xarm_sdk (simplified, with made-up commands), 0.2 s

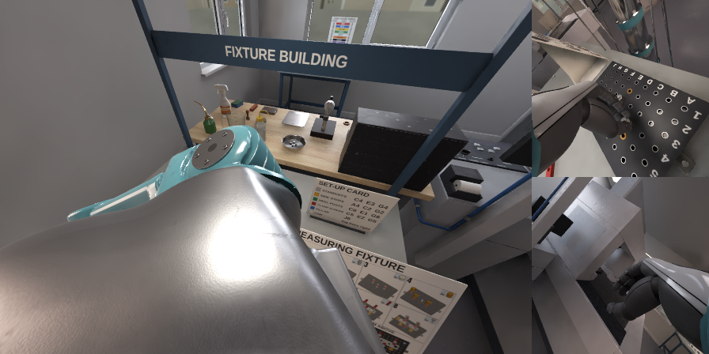R 499 -276 448, 56 0 -83, 83 0 56, 26, tips 15 26 125, 24 67 125, 6 67 126. L -88 438 65, -19 8 -98, -68 71 19, 7, tips 15 -35 125, 24 -54 125, 7 -60 126. Base. Head 80 46. Camera 31 80 734, 12 69 -71, 99 -17 0
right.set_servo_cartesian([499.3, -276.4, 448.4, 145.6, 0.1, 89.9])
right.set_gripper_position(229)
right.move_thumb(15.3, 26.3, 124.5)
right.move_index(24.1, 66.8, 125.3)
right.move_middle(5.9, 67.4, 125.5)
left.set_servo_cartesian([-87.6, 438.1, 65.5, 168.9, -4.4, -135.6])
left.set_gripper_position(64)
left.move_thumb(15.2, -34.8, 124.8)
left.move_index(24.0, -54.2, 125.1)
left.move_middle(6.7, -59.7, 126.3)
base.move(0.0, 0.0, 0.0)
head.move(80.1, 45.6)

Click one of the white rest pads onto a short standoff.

right.set_servo_cartesian([499.3, -276.4, 448.4, 145.6, 0.3, 89.8])
right.move_thumb(15.5, 26.4, 124.5)
right.move_index(24.1, 66.9, 125.3)
right.move_middle(5.9, 67.5, 125.5)
left.set_servo_cartesian([-87.6, 438.1, 63.5, 168.9, -4.4, -135.7])
left.set_gripper_position(0)
left.move_thumb(15.1, -42.5, 122.8)
left.move_index(23.4, -53.6, 125.2)
left.move_middle(6.0, -53.4, 123.2)
base.move(-0.1, 0.1, 0.0)
head.move(79.9, 45.6)
